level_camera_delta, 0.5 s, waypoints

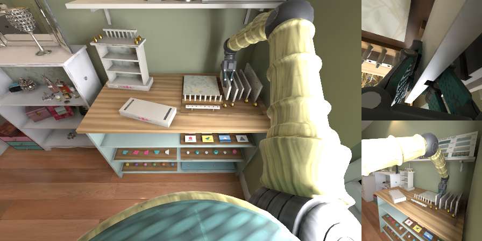R 299 528 819, -2 87 -50, 100 0 -4, 12. Base. Camera 614, 0 73 69, 100 0 0

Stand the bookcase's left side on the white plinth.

R499452498501500499488 B500500500
